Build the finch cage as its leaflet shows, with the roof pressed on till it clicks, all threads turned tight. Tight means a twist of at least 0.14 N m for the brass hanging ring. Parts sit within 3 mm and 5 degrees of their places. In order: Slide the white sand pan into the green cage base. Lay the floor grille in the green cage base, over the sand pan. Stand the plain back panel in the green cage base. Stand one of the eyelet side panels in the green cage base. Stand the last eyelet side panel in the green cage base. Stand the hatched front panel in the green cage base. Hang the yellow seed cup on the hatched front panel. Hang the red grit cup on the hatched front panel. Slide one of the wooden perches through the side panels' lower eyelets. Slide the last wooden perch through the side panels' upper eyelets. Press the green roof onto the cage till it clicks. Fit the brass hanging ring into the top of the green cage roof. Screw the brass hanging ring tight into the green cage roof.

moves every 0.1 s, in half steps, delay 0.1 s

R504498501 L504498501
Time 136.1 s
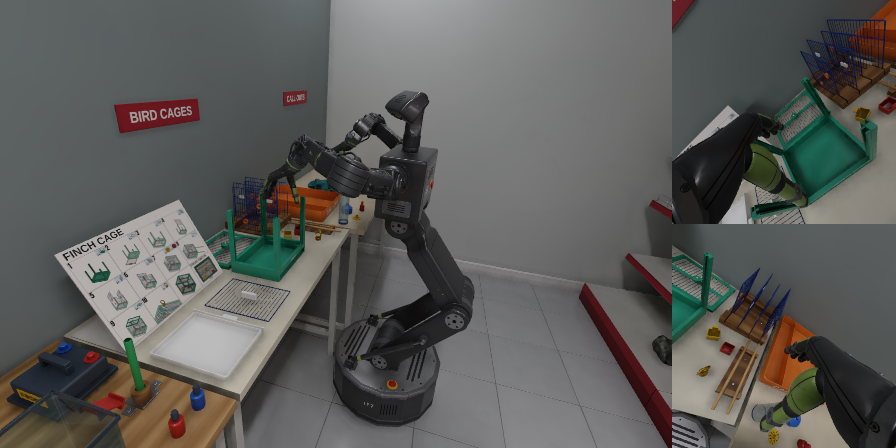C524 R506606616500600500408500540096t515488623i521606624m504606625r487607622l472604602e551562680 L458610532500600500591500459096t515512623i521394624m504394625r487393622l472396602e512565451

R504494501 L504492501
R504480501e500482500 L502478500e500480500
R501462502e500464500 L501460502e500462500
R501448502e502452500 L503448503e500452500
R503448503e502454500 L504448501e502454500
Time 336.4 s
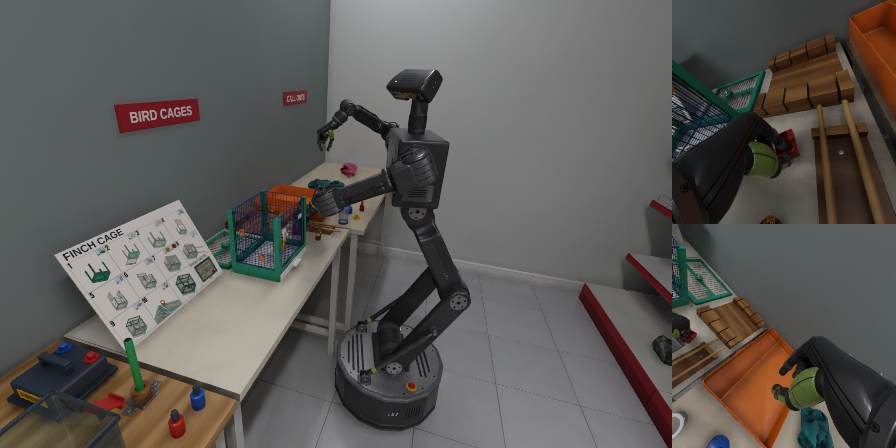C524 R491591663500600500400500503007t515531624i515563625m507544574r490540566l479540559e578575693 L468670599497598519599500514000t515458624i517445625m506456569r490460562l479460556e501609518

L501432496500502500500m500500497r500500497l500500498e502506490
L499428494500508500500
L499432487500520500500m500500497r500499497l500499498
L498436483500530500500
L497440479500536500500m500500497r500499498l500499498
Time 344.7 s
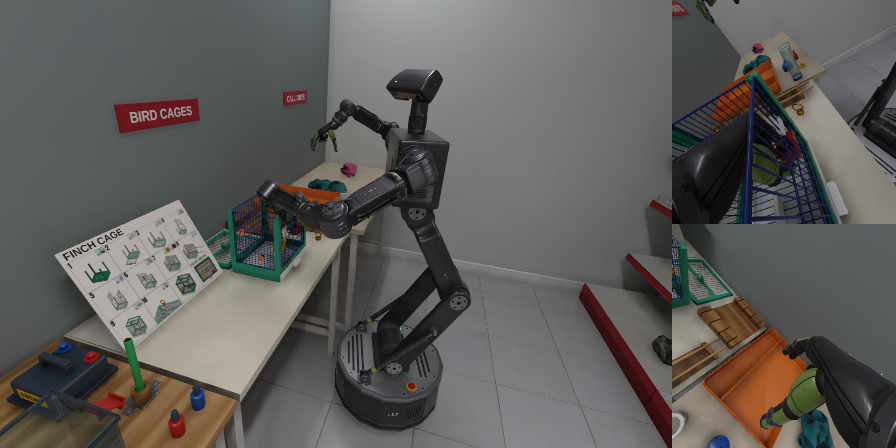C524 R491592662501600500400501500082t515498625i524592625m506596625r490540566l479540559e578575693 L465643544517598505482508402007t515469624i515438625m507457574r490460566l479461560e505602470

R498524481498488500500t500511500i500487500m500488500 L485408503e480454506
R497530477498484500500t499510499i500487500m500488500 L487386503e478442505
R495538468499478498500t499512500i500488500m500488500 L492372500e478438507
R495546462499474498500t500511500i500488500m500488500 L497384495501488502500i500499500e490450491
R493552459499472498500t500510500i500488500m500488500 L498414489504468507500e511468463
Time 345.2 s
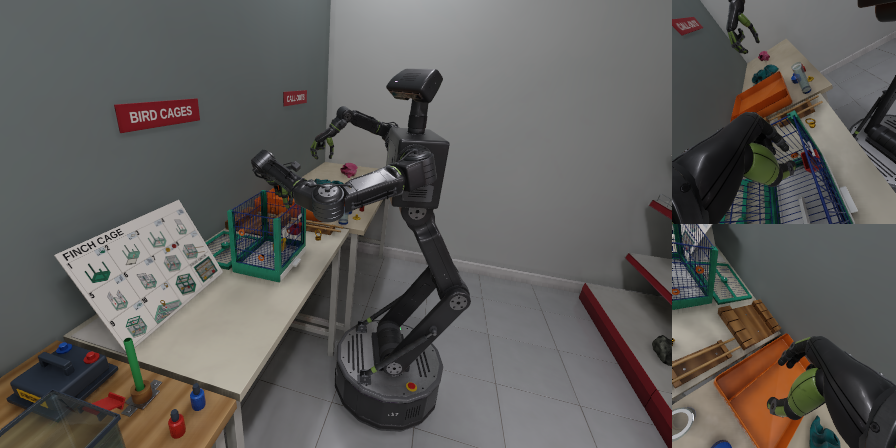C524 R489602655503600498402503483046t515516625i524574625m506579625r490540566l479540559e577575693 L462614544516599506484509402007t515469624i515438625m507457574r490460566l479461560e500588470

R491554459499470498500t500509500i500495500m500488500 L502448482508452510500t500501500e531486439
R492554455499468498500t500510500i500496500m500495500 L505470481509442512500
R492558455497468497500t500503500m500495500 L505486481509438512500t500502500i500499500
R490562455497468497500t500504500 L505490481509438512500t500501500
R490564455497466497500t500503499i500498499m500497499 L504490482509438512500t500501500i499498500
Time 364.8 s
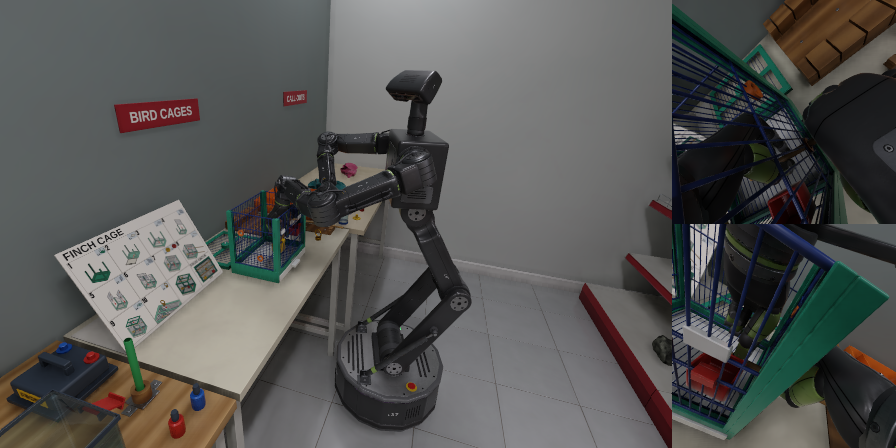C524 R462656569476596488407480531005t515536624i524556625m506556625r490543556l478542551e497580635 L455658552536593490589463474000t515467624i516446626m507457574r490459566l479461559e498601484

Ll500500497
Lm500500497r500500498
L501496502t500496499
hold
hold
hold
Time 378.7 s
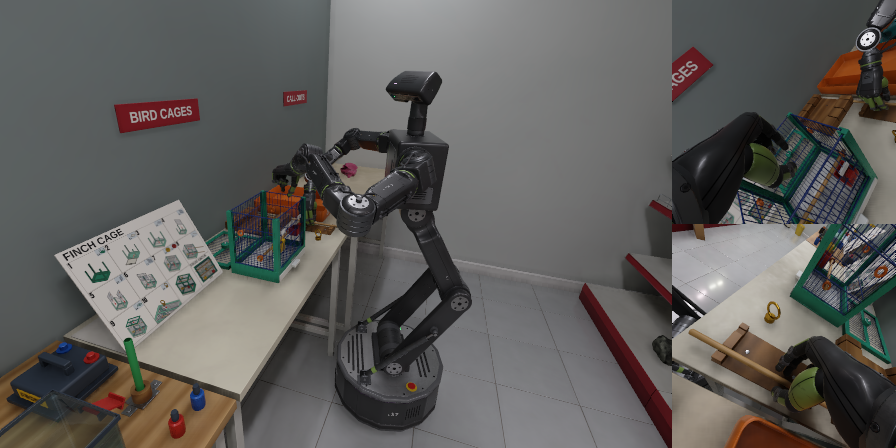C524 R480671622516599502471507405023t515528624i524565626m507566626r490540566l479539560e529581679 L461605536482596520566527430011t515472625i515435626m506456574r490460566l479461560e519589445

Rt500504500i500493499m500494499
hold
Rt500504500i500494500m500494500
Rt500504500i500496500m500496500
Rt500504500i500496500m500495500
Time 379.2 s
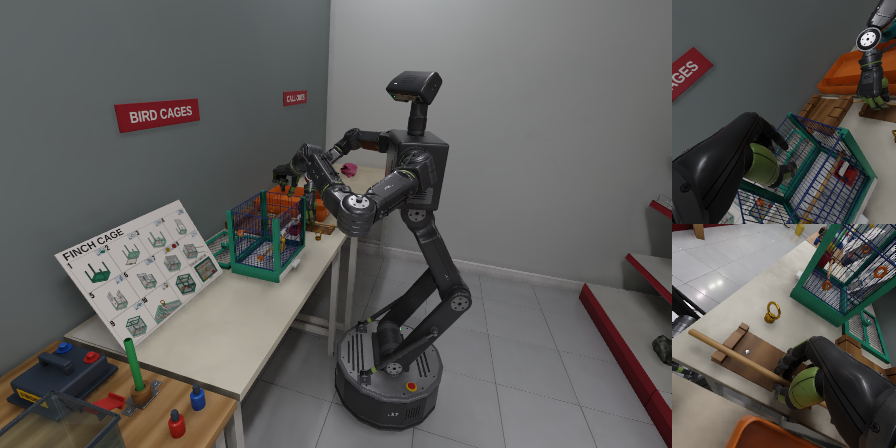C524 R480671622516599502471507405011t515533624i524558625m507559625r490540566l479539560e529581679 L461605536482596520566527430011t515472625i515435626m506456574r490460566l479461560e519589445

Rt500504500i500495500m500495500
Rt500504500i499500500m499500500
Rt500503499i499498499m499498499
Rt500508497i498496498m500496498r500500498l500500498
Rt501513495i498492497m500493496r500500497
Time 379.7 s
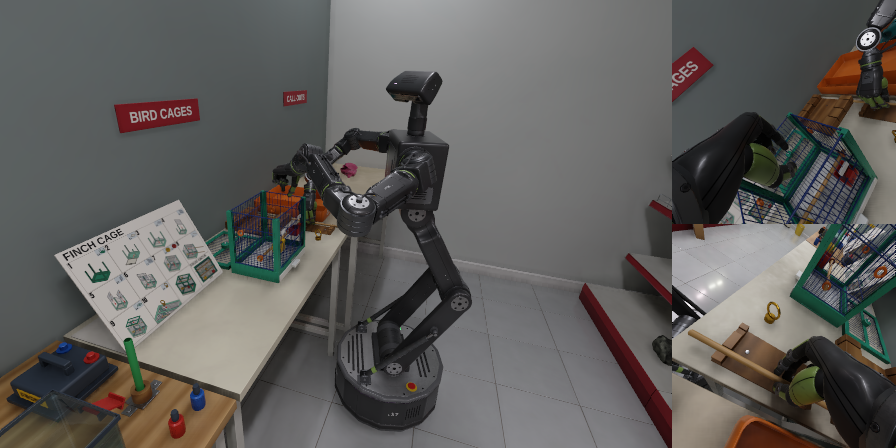C524 R480671622516599502471507405006t515536624i524557626m506557625r490540565l479539559e529581679 L461605536482596520566527430011t515472625i515435626m506456574r490460566l479461560e519589445

Rl501500497
Rt501512496i499492497m499493497r500500497
Rr500500497l501501497
hold
Rr500500497l500500498
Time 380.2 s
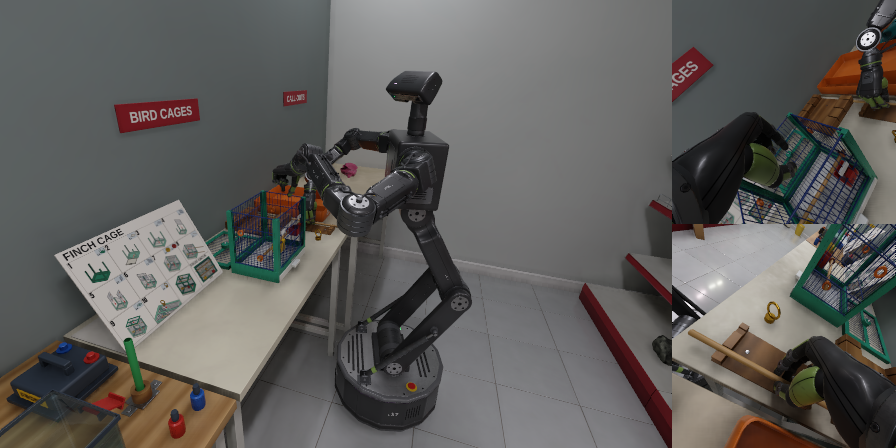C524 R480671622516599502471507405005t515536624i524556625m506556625r490540560l479540555e529581679 L461605536482596520566527430011t515472625i515435626m506456574r490460566l479461560e519589445

Rl500500498
Rr500501497l500500498
hold
Rl500501498
hold
Rr499501499
hold
R502494500 L505498503
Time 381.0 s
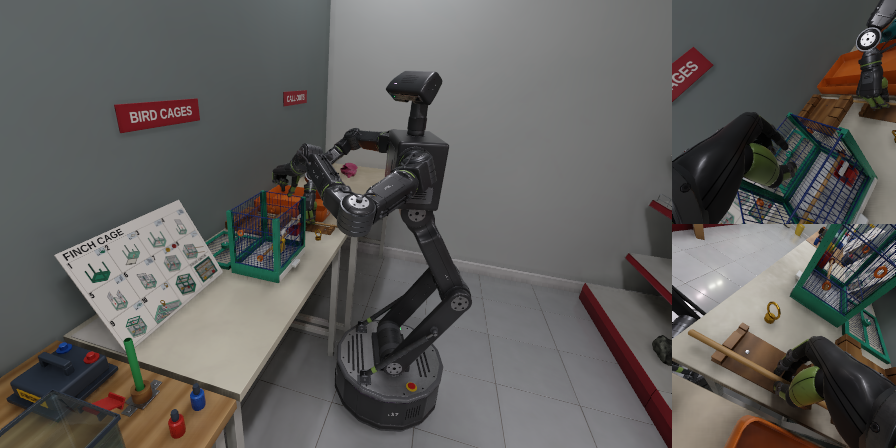C524 R480671622516599502471507405005t515536624i524556625m506556625r490542557l478541551e529581679 L461605536482596520566527430011t515472625i515435626m506456574r490460566l479461560e519589445

R500474500r500501499l500501499 L511502521
R500450500500502500500 L520504539
R498432501500508500500e513462513 L527506553e473504529
R495424505502518500500e517456514 L529508560
R486422509502534499500e523456514 L531508563
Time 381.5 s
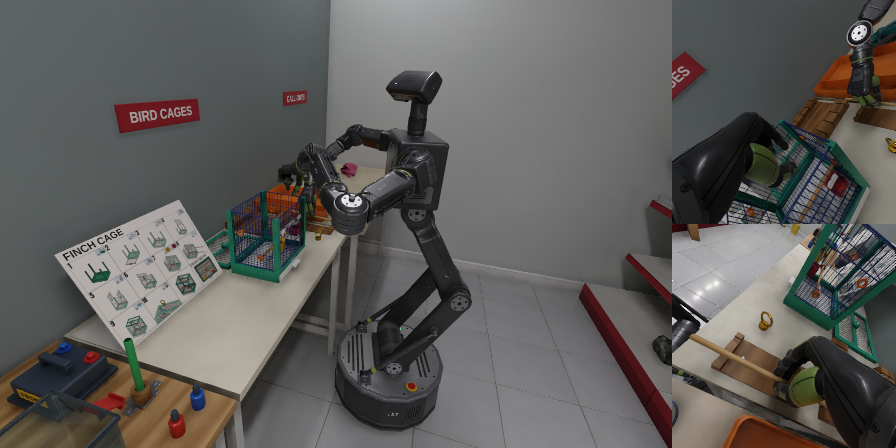C524 R479658622516599502465507407005t515536624i524556625m506556625r490543556l478542551e532574682 L466607547482596520566527430011t515472625i515435626m506456574r490460566l479461560e513590451

R482428514503548497500e533470518 L531510563
R478432515505556497500e531476516 L529508562
R478438513507558496500e522474509 L529508560498500500500
R477448509508556492500e511482505 L525506551
R476460507509556490500 L518504537
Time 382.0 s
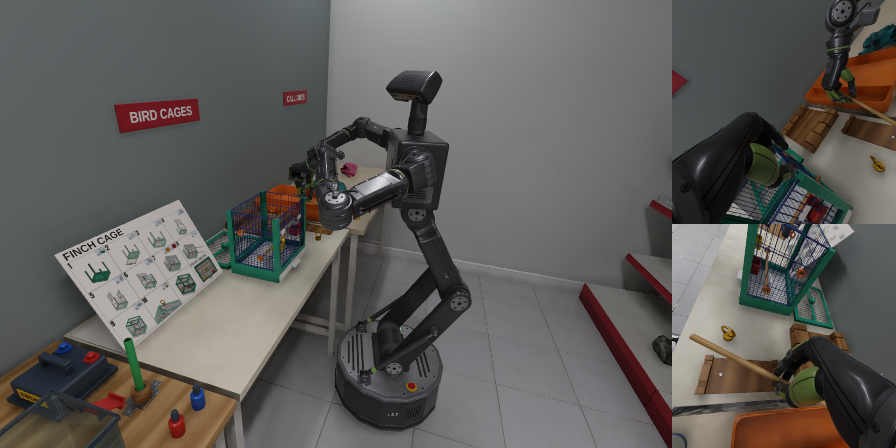C524 R473641626520598498426513435005t515536624i524556625m506556625r490543556l478542551e539567685 L473610563482597519567526430011t515472625i515435626m506456574r490460566l479461560e504593464

R476468507507556489500 L510500519
R476472505507556489500
R476476505504556491500
R475478502504556493500
R470484487503558495500e463476475
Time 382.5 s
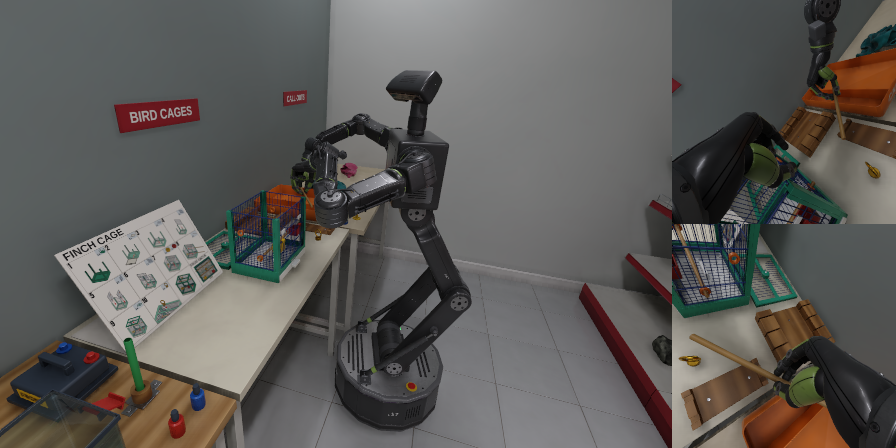C524 R466635628526596490405524480005t515536624i524556625m506556625r490543556l478542551e536562683 L474610566482597519567526430011t515472625i515435626m506456574r490460566l479461560e503593467

R464488463501556496500e447472463
R459494437500552498500e432476449
R458498424500546500500e426482439
R466500433500536500500
R478500452500526500500
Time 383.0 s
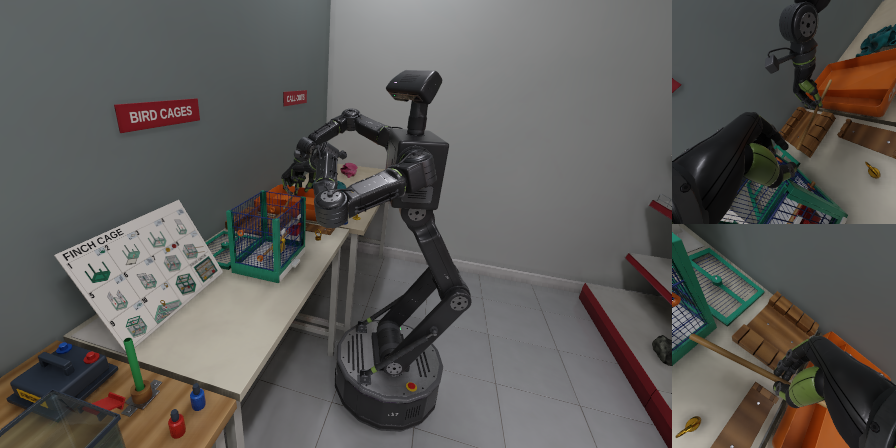C524 R456634613522595480406526523005t515536624i524556625m506556625r490543556l478542551e520557670 L473610565482597519567526430011t515472625i515435626m506456574r490460566l479461560e503593467

R491498475500514500500
R499498494
R502498500
R502498500500500502500
hold
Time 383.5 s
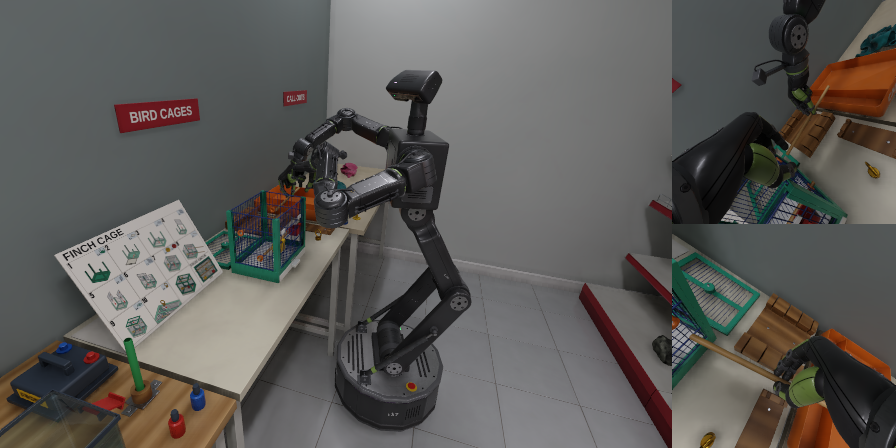C524 R454634610520595478408526529005t515536624i524555625m506556625r490543556l478542551e517556667 L474610566482596519567526430011t515472625i515435626m506456574r490460566l479461560e503593467

hold
Rt500512496i499494498m500493497
hold
hold
hold
R501498494496500501500
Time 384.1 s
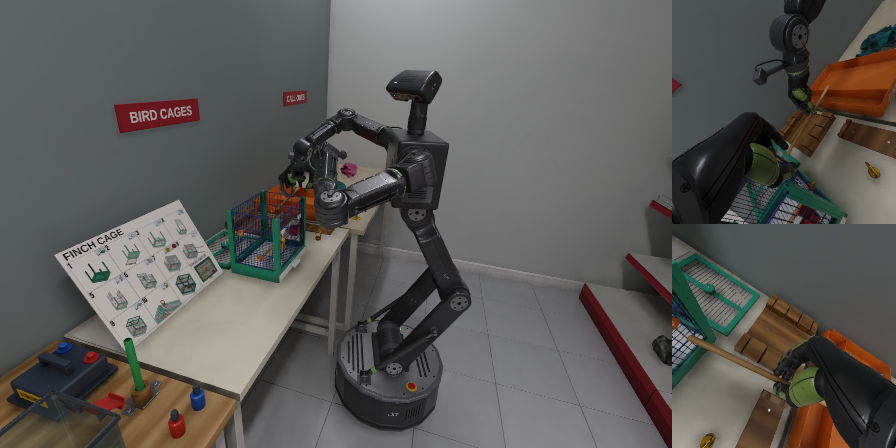C524 R454634610520596478408526529005t515536624i524555625m506556625r490543556l478542551e517556667 L474610566482596519567526430011t515472625i515435626m506456574r490460566l479461560e503593467

R500498490492502500500
R499500485491502502500
R499500485491500502500
R499498485493500503500
R499498487
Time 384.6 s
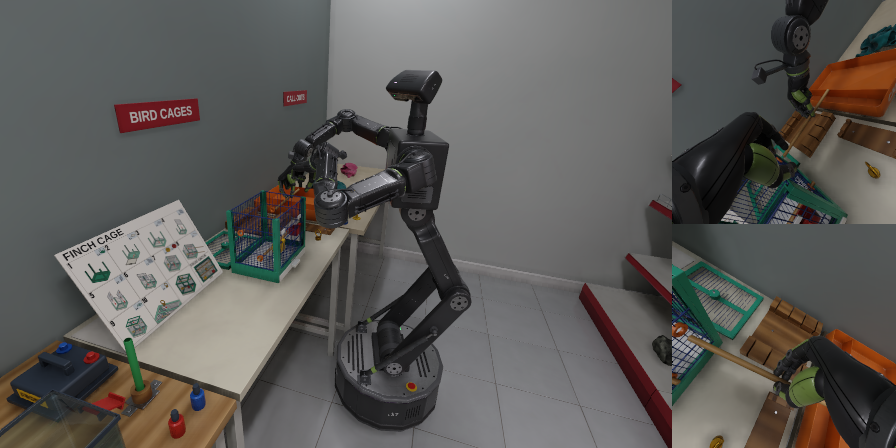C524 R453635607519594472408527527005t515536624i524555625m506556625r490543556l478542551e517558668 L474610566482596519567526430011t515472625i515435626m506456574r490460566l479461560e503593467

R497498485
R498498483
R498498483
R498498483
R499496487
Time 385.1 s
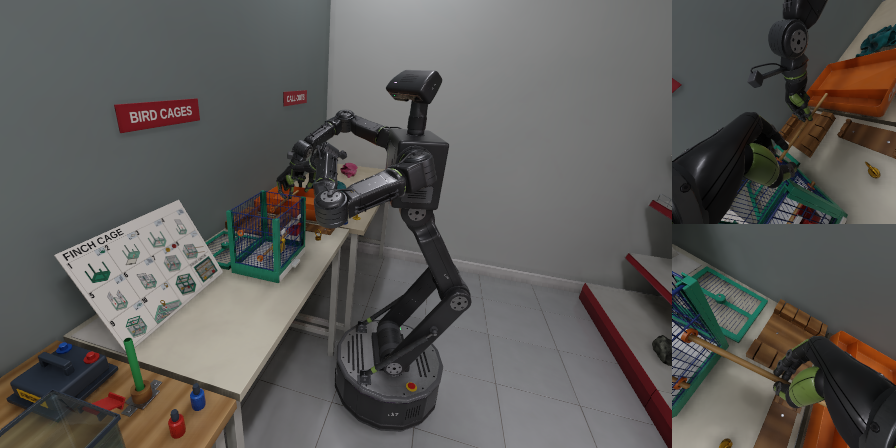C524 R452635603518594471408527527005t515536624i524555625m506556625r490543556l478542551e515558665 L474610566482597519567526430011t515472625i515435626m506456574r490460566l479461560e503593467

hold
hold
hold
hold
R497498487 L478500487501488502500
R492498471e481494475 L452502476501474502500
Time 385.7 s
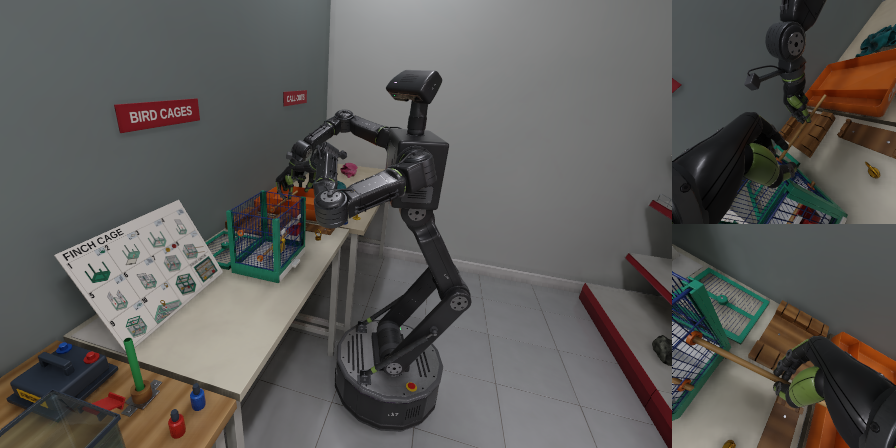C524 R452634602518594471408527528005t515536624i524555625m506556625r490543556l478542551e514558664 L472610565481596519569527432011t515472625i515435626m506456574r490460566l479461560e503594466

R490498456 L428504465501460502500
R486496447 L415504460501454502500
R483496441 L409510460501452502500
R482496436 L411520467501454502500e491506522
R483498434 L427546485500466502500
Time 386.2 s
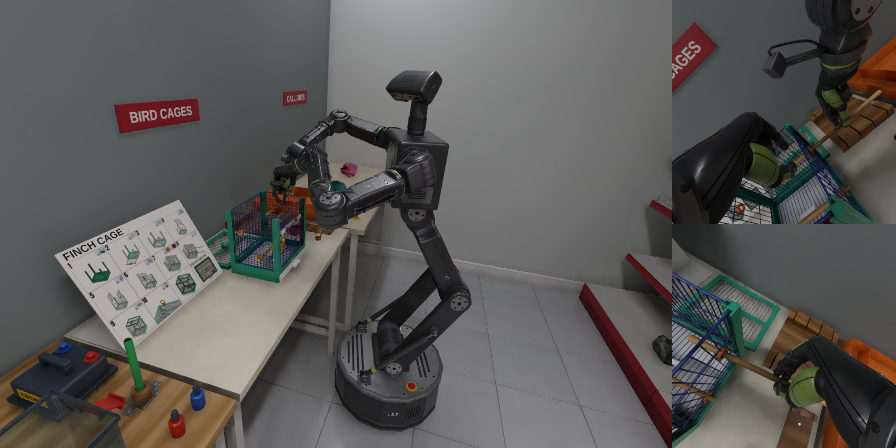C524 R447634587519594471408527528005t515536624i524555625m506556625r490543556l478542551e506558653 L449613555474596512589528465011t515472625i515435626m506456574r490460566l479461560e502595470

R484498435 L448566504500482502500
R488498446e476502451 L470566514
R489496458e483498459 L485548513500498502500
R495494476500500502500 L496524507
hold
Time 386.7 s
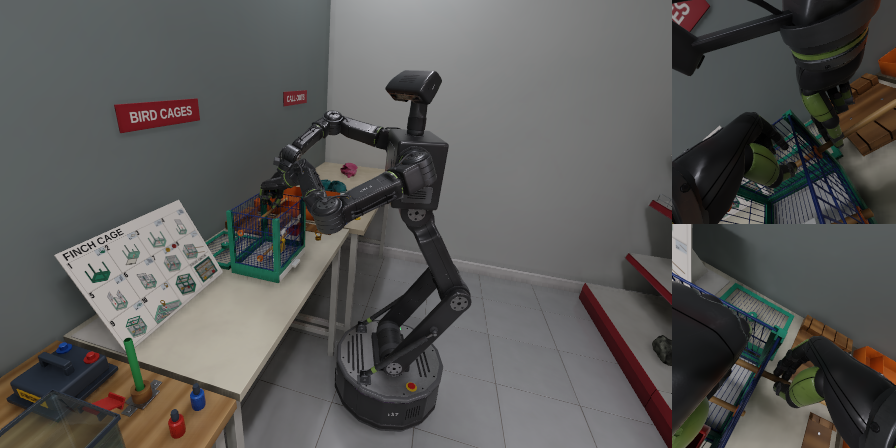C524 R443634575519594471408527527005t515536624i524555625m506556625r490543556l478542551e500558642 L440627557473596509592529473011t515472625i515435626m506456574r490460566l479461560e502602475

hold
Rt502513496m499492496
L502498500
hold
hold
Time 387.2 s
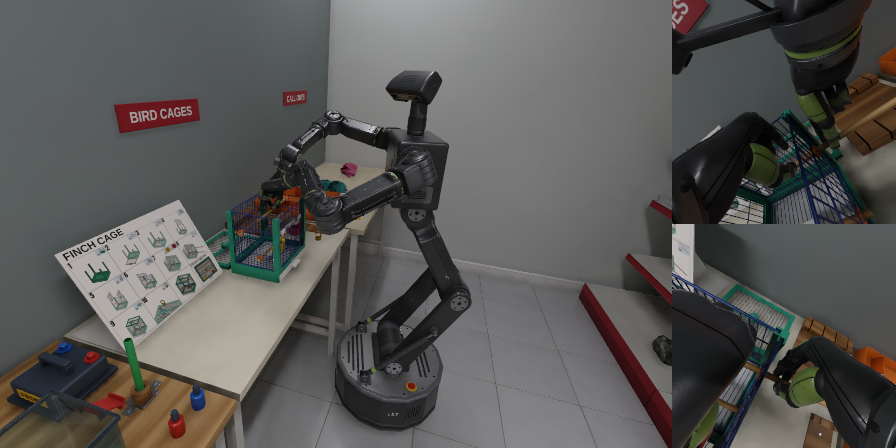C524 R444634575518594471408526527005t515536624i524555625m506556625r490543556l478542551e501558642 L440627557473596509592529473011t515472625i515435626m506456574r490460566l479461560e502602475

hold
hold
hold
L501496502
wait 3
L500512500
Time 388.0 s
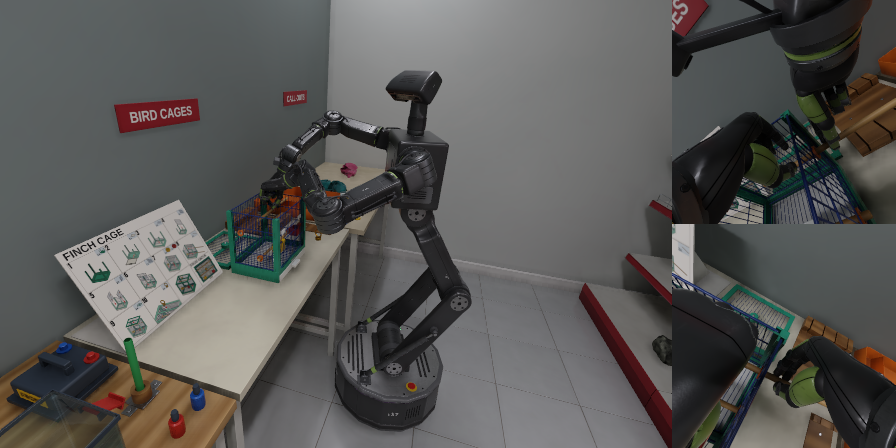C524 R444634575518594471408526527005t515536624i524555625m506556625r490543556l478542551e501558642 L440627557473596509592529473011t515472625i515435626m506456574r490460566l479461560e502602475

L500526500
L500534500
L498532500
L498530500
L500526500
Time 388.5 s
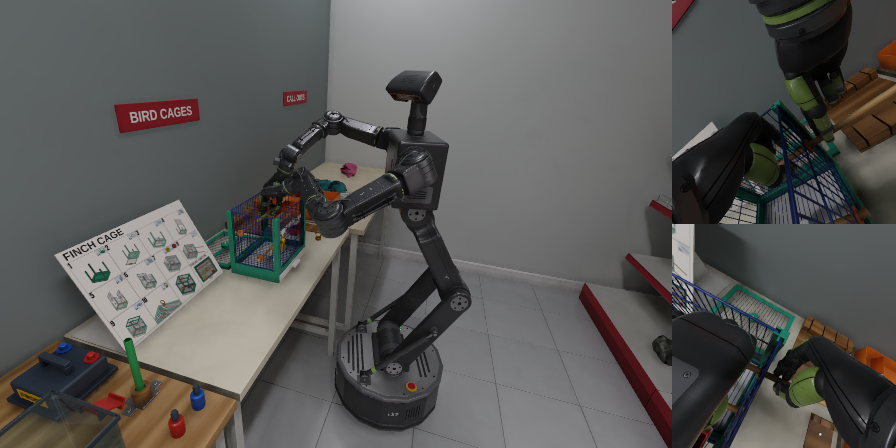C524 R444634575518594471408526527005t515536624i524555625m506556625r490543556l478542551e501558642 L439635557473596509592529473011t515472625i515435626m506456574r490460566l479461560e503606475

L500514500
hold
L502498500
Lt499494500i500506500
hold
Lt500494500i501506500
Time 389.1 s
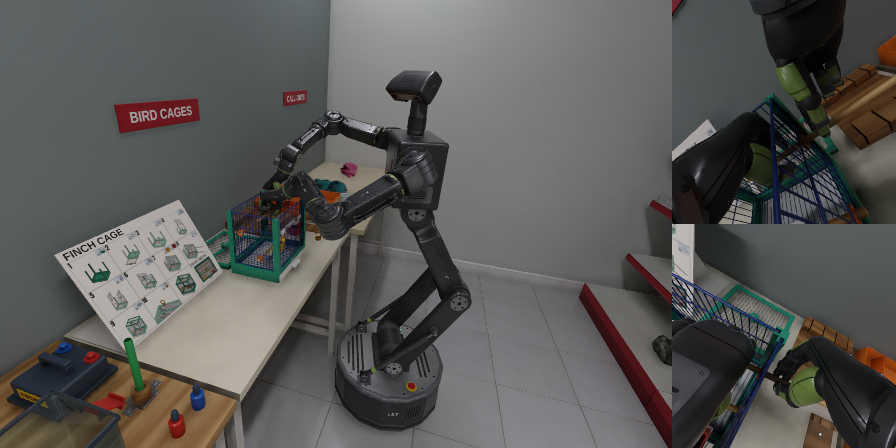C524 R444634575518594471408526527005t515536624i524555625m506556625r490543556l478542551e501558642 L439637557473596509592529473007t515469625i515437626m506456574r490460566l479461560e504607475

Lt500495500i501506500
Lt500495500i500506500
Lt500495500i500506500
Lt500495500i501506499
Lt500499499i500504499
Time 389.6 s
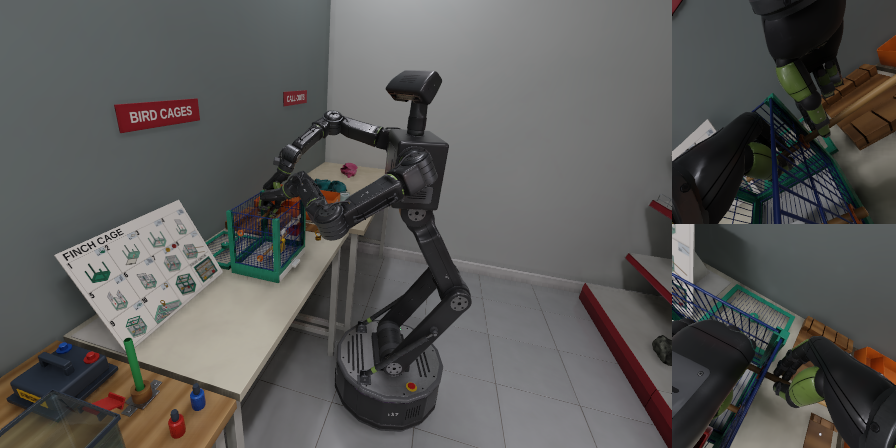C524 R444634575518594471408526527005t515536624i524555625m506556625r490543556l478542551e501558642 L439637557473596509592529473000t515462625i516445626m506456574r490460566l479461560e504607476

Lt500496498i501506498m500500499r500500499l500500498
Lm500500497r500500497
Lt501495499i501504499l501500497
R502498500 Lm500500497r500500497
hold
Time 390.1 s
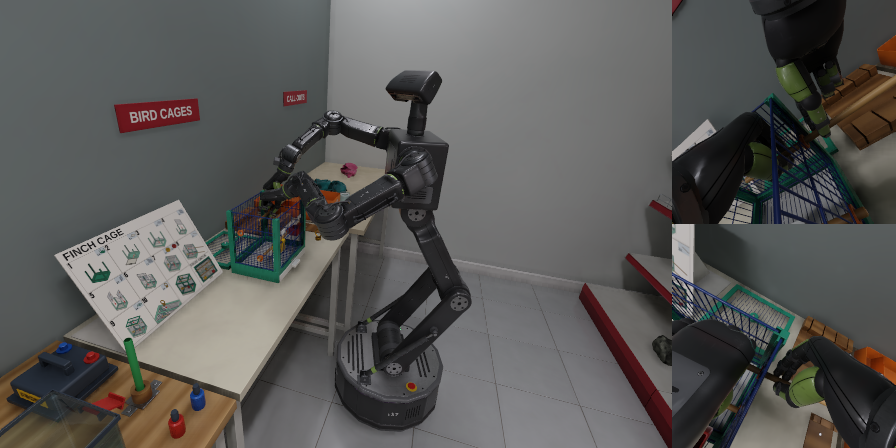C524 R444634575518594471408526527005t515536624i524555625m506556625r490543556l478542551e501558642 L439637557473596509592529473000t515462624i517447626m506456571r490460563l479461557e504607476

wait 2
Lt500497499i500503499r500499499l500499499
Lt500499500i500501500r500499500l500499500
Lt500501500i500499500r500500501l500500501
Lt500503500i500497500r500501501l500501501
Lt500505500i500495500
Lt500509500i499489499m500500502r500500501l500500501
Lt500506499i499492499r500500502l500500502
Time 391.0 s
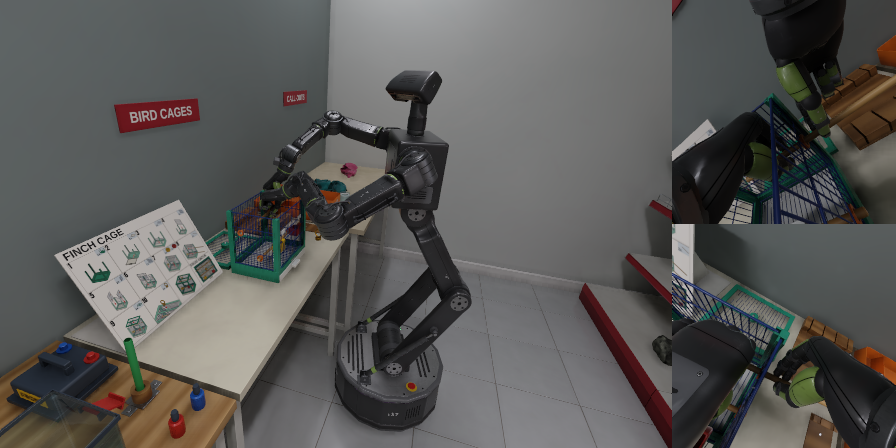C524 R444634575518594471408526527005t515536624i524555625m506556625r490543556l478542551e501558642 L439637557473596509592529473001t515466625i516443626m506456570r490460563l479461557e504607475

Lt500503500m500500502
Li499499500m500500502r500500502
Lm500500502l500500501
Lm500500502
hold
Li500501500
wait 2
L504492499
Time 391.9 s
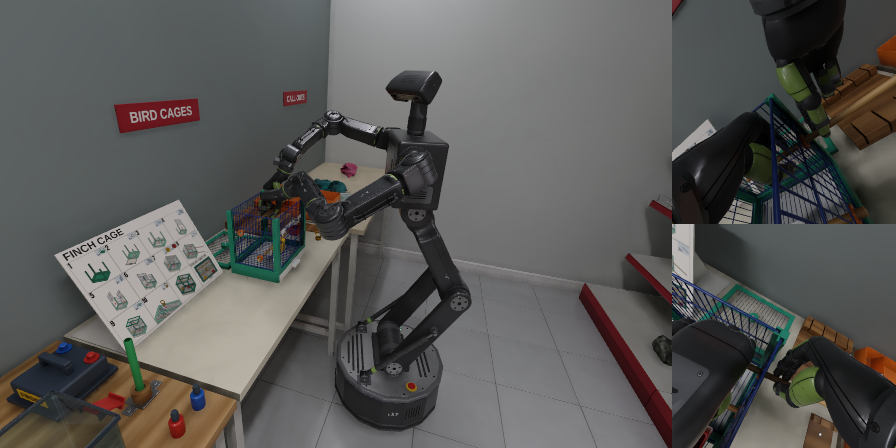C524 R444634575518594471408526527005t515536624i524555625m506556625r490543556l478542551e501558642 L439637557473596509592529473009t515470625i515437625m506456574r490460566l478461559e504607475

L504488499
L504490499
Le499494498
hold
hold
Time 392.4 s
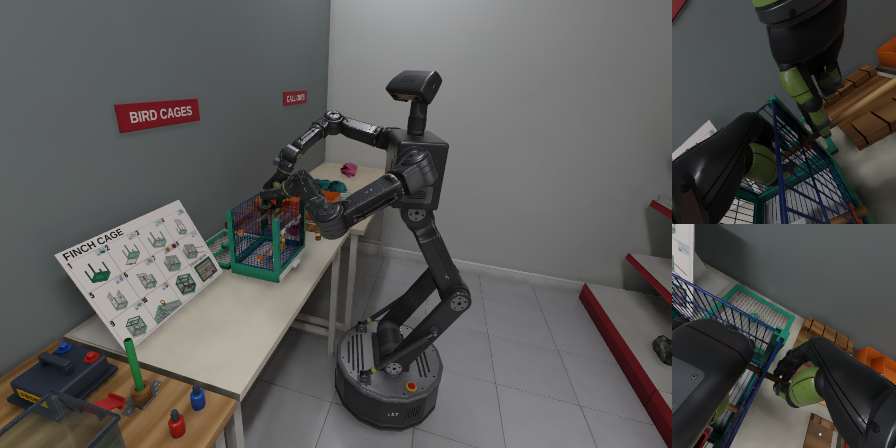C524 R444634575518594471408526527005t515536624i524555625m506556625r490543556l478542551e501558642 L439636557473596509592529473008t515470625i515437625m506456574r490460566l478461559e504606475

hold
Lt500493499i500505500
hold
Lt500494500i501505500
Lt500496500i501505500
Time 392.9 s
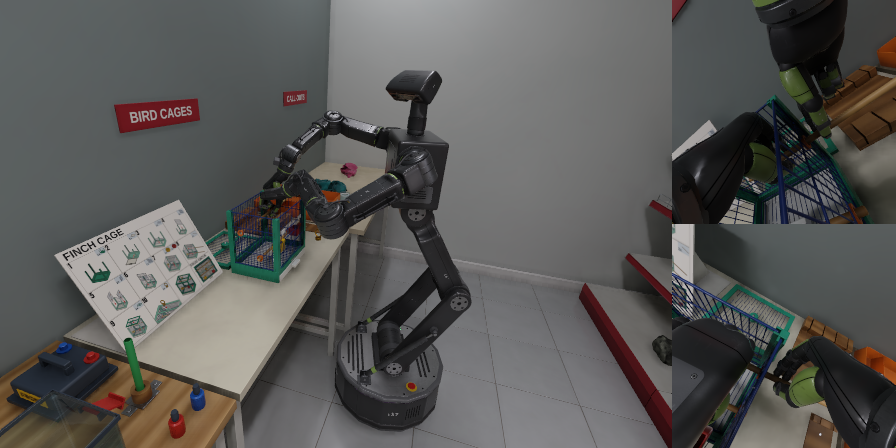C524 R444634575518594471408526527005t515536624i524555625m506556625r490543556l478542551e501558642 L439636557473596509592529473000t515464624i516441626m506456574r490460566l478461559e504606475

Lt500496500i501505500
Rt501514495m500493496 Lt500499500i500502500
Lt500497498i500504498m500500498r500500499l501500499
Lm500500497r500499498l501500498
Lt500494499i500505499m500500497r500500497
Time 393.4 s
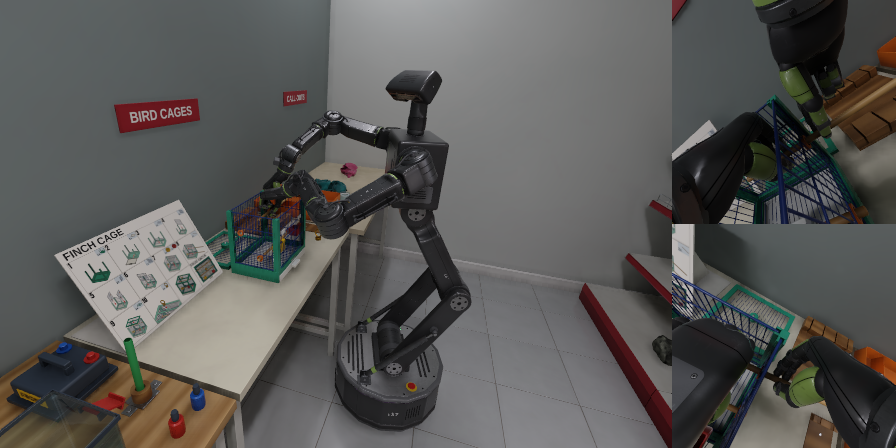C524 R443634575518594471408526527004t515536624i524555625m506556625r490543556l478542551e501558642 L439636557473596509592529473000t515463624i516445625m506456573r491460565l479461559e504606475

Lm500500497l500500498
Lr499499498l500499498
Li501504499
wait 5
Lt500498499i500502499
Lt500499500i500501500
Lt500502500i500498500
Lt500504500i500496500
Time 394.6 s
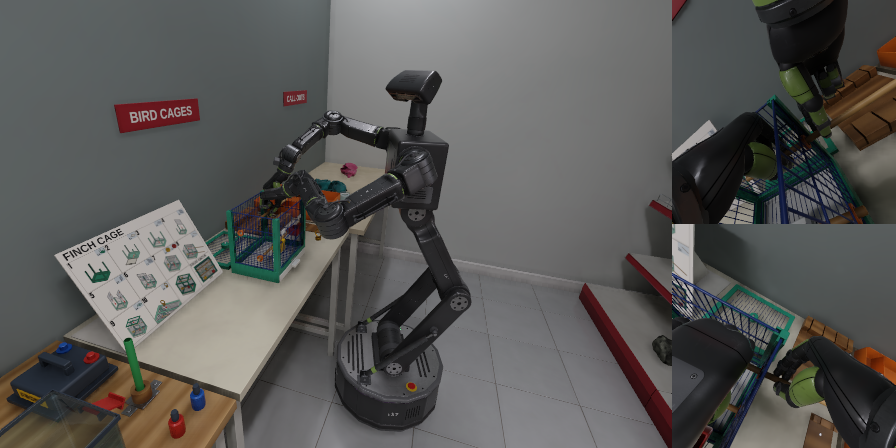C524 R444634575518594471408526527004t515536624i524555625m506556625r490543556l478542551e501558642 L439636557473596509592529473000t515462625i516444626m506456570r490459562l479460556e504606475

Lt500510499i499490499m500500501r500500501l500500501
Lt500509499m500500502r500500502l500500502
Lt500506500i499494500m500500502
Lm500500502r500500502
Lm500500502r500500502l500500501
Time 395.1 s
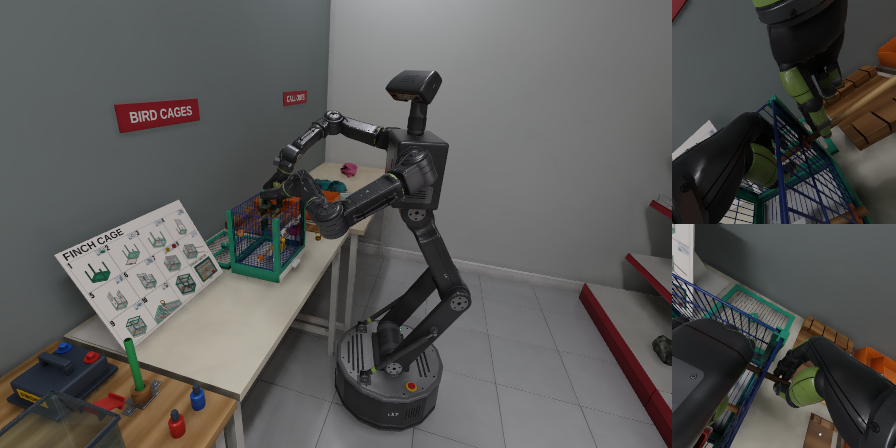C524 R444634575518594471408526527004t515536624i524555625m506556625r490543556l478542551e501558642 L439636557473596509592529473012t515472625i515434626m506456573r490459565l478460558e504606475

L502498500m500500502
Lr500501501l500501501
Lm500500501
Li500501500
L502488500
L502474500
L502464500
L502464500
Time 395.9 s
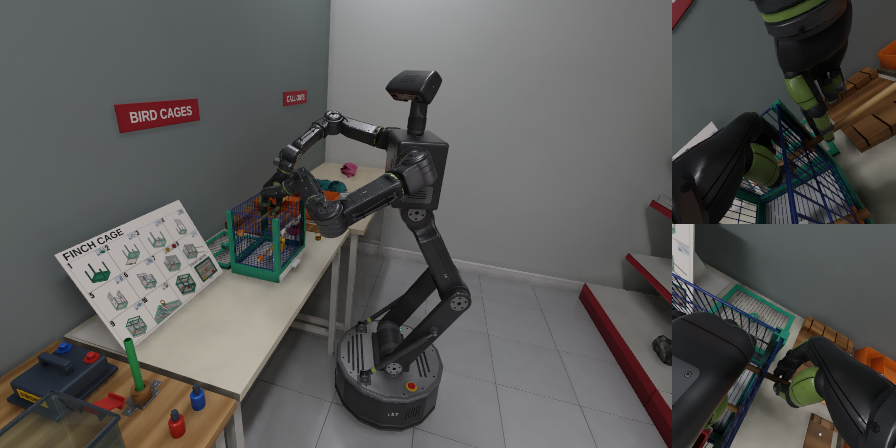C524 R444634575518594471408526527004t515536624i524555625m506556625r490543556l478542551e501558642 L439632557473596509592529473012t515472625i515435626m506456574r490460566l478461559e503604475

L502472500
hold
hold
hold
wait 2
L504512499
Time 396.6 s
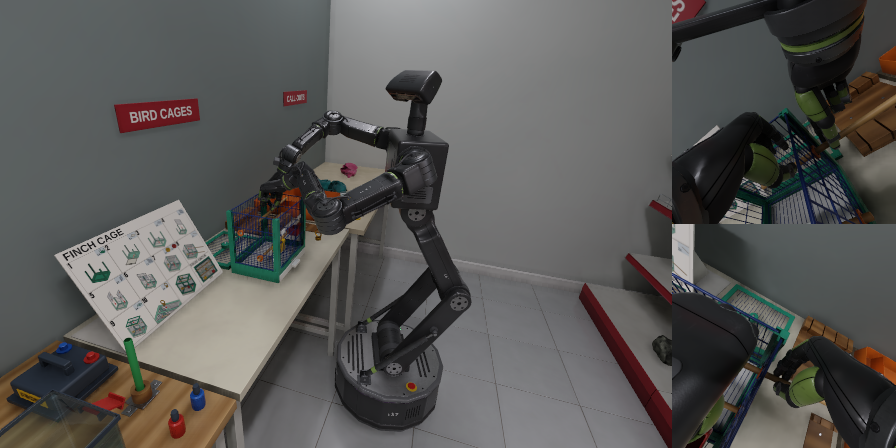C524 R444634575518594471408526527004t515536624i524555625m506556625r490543556l478542551e501558642 L439629557473596509592529473012t515472625i515435626m506456574r490460566l478461559e502603475

L505526497
L503534497
Rt502514495 L502530499e505508497
L502516499e502504499
L502502499e500502500
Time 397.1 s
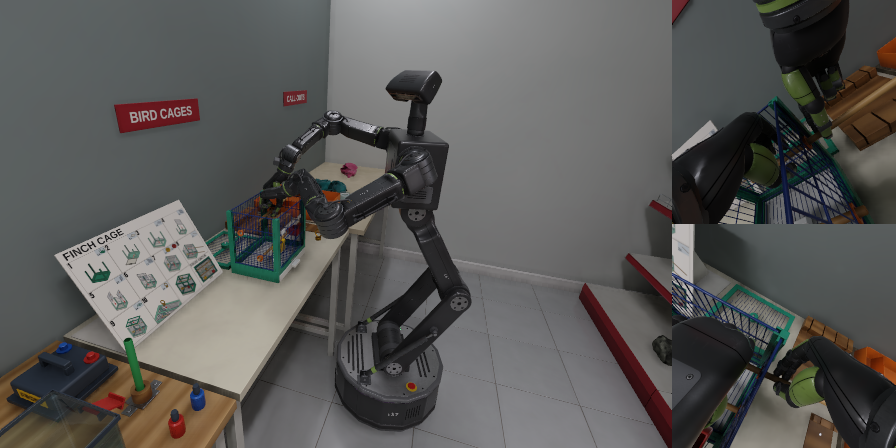C524 R444634575518594471408526527004t515536624i524555625m506556625r490543556l478542551e501558642 L439636557473596509592529473012t515472625i515435626m506456574r490460566l478461559e504606475

hold
Lt500494500i500507500
hold
Lt500494500i500507500
Lt500495500i501507500
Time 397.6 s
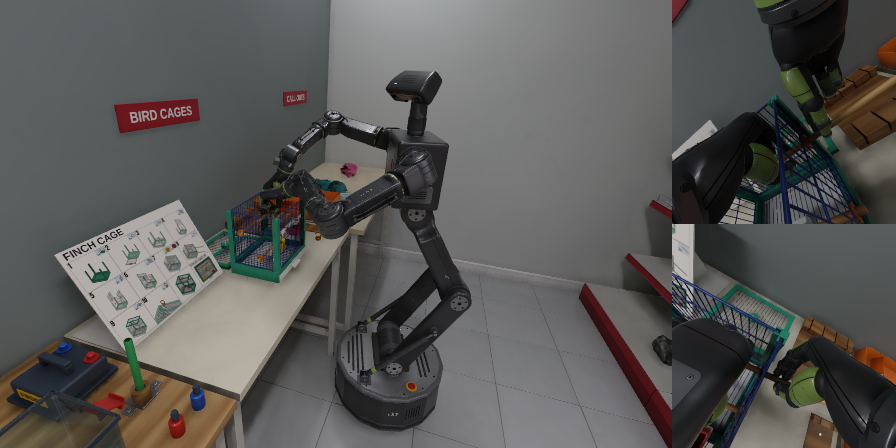C524 R444634575518594471408526527004t515536624i524555625m506556625r490543556l478542551e501558642 L439636557473596509592529473003t515467625i516441626m506456574r490460566l478461559e504606475

Lt500495500i501507500
L502498500t500495499
Li501507498l501500500
Lm500500498r500499498l501500499
Li501505498m500500497l501500498
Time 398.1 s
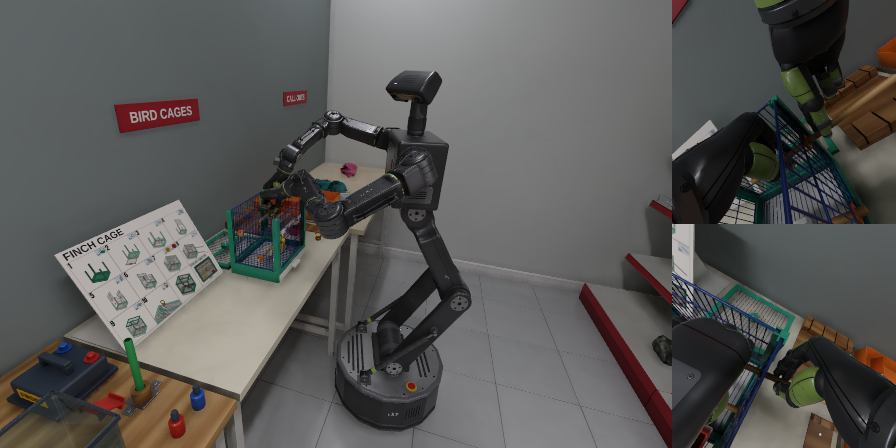C524 R444634575518594471408526527004t515536624i524555625m506556625r490543556l478542551e501558642 L439636557473596509592529473000t515466625i516446626m506456574r490460565l479461559e503606475

Lm500500497r500500497l500500498
Lm500500497r500500498l500499498
hold
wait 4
Lt500497499i500502500
Lt500501500i500499500
